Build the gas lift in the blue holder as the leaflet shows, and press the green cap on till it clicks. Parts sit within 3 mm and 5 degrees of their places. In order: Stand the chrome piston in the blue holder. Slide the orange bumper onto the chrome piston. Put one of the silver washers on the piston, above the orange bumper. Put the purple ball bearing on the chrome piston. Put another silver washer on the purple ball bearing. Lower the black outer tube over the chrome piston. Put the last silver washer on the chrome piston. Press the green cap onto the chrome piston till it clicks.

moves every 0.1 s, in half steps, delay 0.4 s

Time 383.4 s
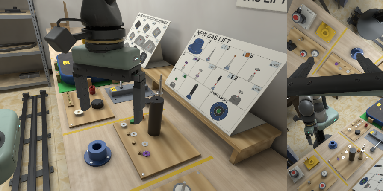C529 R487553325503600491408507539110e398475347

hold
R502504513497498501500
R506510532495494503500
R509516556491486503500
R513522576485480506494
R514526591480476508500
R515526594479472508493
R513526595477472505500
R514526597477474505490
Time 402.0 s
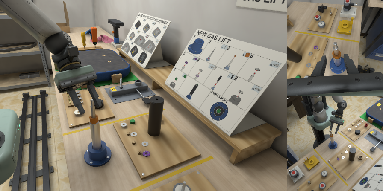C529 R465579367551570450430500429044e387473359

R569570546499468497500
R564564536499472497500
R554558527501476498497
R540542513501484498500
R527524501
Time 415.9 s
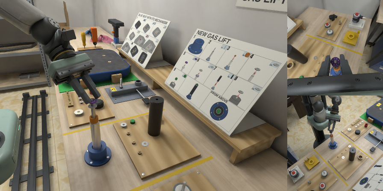C529 R469567359560567456441500419023e371472350

R501520498
R501520498
R501520498
R501520498
hold
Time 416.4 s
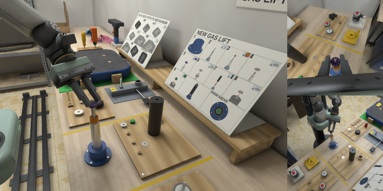C529 R469569359560567456441500419023e373472351

R501518498503500505500
hold
hold
R501510498501500503500
R501502498500500500500
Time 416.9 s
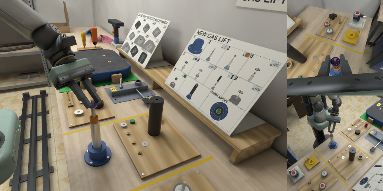C529 R469570359560567456441500419023e374472351

hold
R500500500500500500515
hold
hold
hold
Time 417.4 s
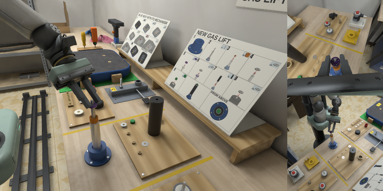C529 R469570359560567456441500419023e373472351

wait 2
R489488509
R479476518
R477480526500498500500
R484496535500496500500
R495522553500490500500
R504546569500486500500
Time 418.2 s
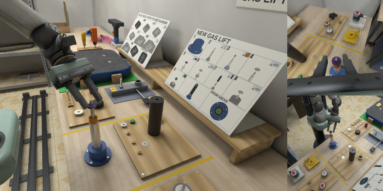C529 R468568360560567457441500419038e370472350

R513564574499486502500
R520574572500484500500
R526582568500484500500
R525584563502486501500
R526584561502484501500
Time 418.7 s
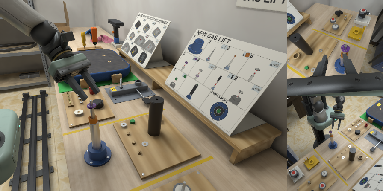C529 R466573374564567461448500414038e380472356

R527582559500484500500
R528576549500486500500
R528566535500488500500
R526544517502492501500e552530521
R520528504502496501500e534518507
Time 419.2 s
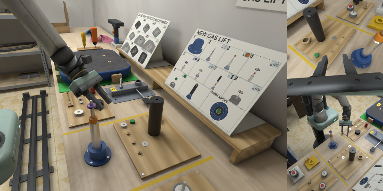C529 R473596392568567471461500408038e408480373

R511512499
hold
hold
hold
R513512494
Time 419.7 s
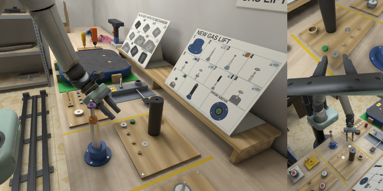C529 R479609399570567476468500405038e420487379

R525524489
R531530489
R528528492
R521522492
R515512494
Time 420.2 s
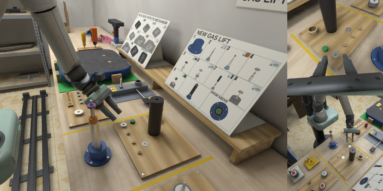C529 R481611398570567477468500405038e423490380

R507504498
hold
hold
R500500500500500500497
hold
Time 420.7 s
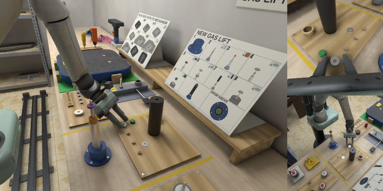C529 R487617396570567477468500405038e428493381

R500500500500500500497
hold
R500500500500500500497
hold
R500500500500500500497
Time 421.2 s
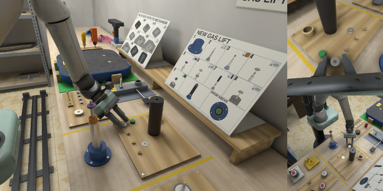C529 R487617396570567477468500405032e428493381

hold
R499500502500500500497
hold
R500500500500500500497
hold
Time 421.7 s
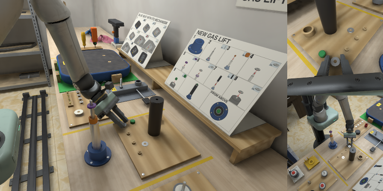C529 R487617396570567477468500405026e428493381

hold
R500500500500500500497
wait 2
R499482497
R496460494
R487436483500504500500
R478420470500510500500
R472410459500514500500
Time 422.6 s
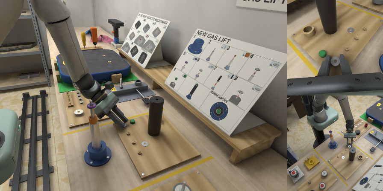C529 R487615396570567476468500405023e427492380

R466410455500514500500
R463410454498514499500
R461408451498514499500
R464410450500514500500
R465412446499512502500
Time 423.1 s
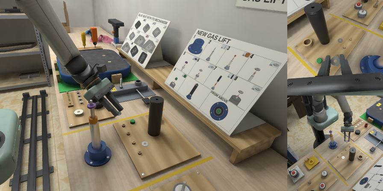C529 R481594387568567471460501408023e406479369

R470420437499514502500
R478430427500516500500
R485450430498514499500
R491474438498512499500
R497498459500508500500
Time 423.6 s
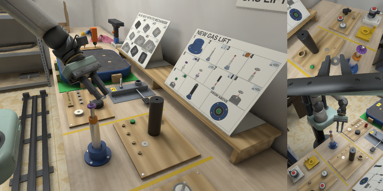C529 R471569372563567462449500414023e377472354

R499514478500504500500
R499512491
hold
hold
hold
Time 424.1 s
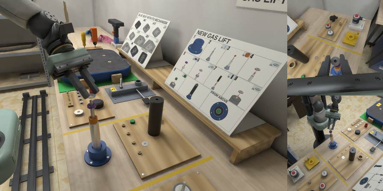C529 R468564359560567457441500419023e368472349

R502506501
R502510501
R501512503
R499514502
R501516503
R501514503
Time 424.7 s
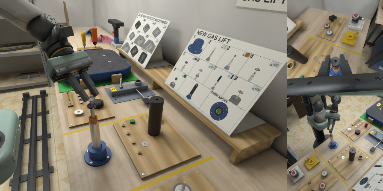C529 R469565358560567456441500419023e369472350

hold
R500502500
hold
hold
R500500500500500500514
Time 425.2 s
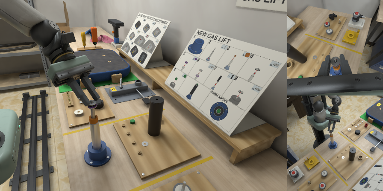C529 R469569359560567456441500419023e372472351

hold
hold
hold
hold
hold
R489488509
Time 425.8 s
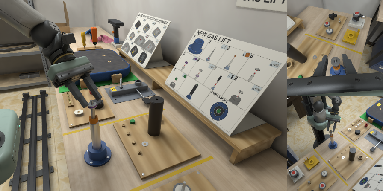C529 R469569359560567456441500419037e372472351

R477476518
R484474524500502500500
R502482532500502500509
R532494544498504499500
R558506555497506497512
R576516563497506497500
R579520566499506497509
